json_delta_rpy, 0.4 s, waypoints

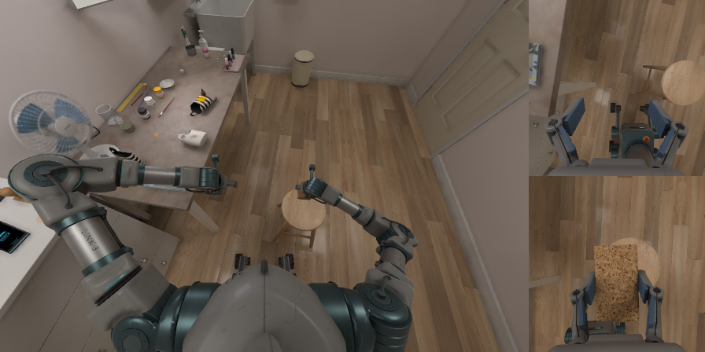R 514 -204 741, 42 -2 -91, -8 -100 -2, 61. L 471 179 865, 37 -1 -93, 0 -100 1, 96. Base. Head 0 60. Camera 122 0 1556, 49 0 -87, 0 -100 0

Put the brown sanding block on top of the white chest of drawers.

{"right": {"position": {"x": 1.7, "y": 43.3, "z": 94.5}, "rotation": {"roll": 0.0, "pitch": -0.1, "yaw": 2.4}, "grip": 0.55}, "left": {"position": {"x": -0.1, "y": 0.2, "z": 0.0}}}
